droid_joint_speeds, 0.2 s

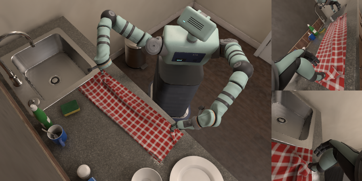R joints 71 133 -60 116 -126 146 -70, 258 -528 94, 11 2 -99, -95 -28 -11, 32, tips 13 17 104, 18 62 105, 3 61 105. L joints 135 27 -128 63 3 50 95, 601 -90 83, -1 -20 -98, -16 97 -20, 31, tips 13 -17 104, 18 -61 105, 4 -61 106. Torso joints 157. Camera 1025 -306 1159, -51 -1 -86, -5 100 2

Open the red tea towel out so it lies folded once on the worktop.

[-0.05, 0.05, 0.08, -0.01, -0.01, 0.06, -0.09, 0.61, 0.000, 0.000, 0.000, 0.000, 0.000, 0.000, 0.000, 0.000, 0.000, 0.02, -0.21, 0.06, -0.41, -0.79, 0.53, 0.31, 0.61, 0.000, 0.000, 0.000, 0.000, 0.000, 0.000, 0.000, 0.000, 0.000, -0.001]
